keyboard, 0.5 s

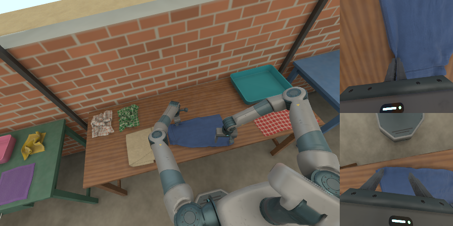R 262 1117 474, 0 100 0, -100 0 10, 90. L -73 1176 674, 0 100 0, 23 0 -97, 4. Base. Camera 1198, -9 83 56, 99 11 0

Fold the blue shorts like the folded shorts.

L> a1 r1 w2 x2
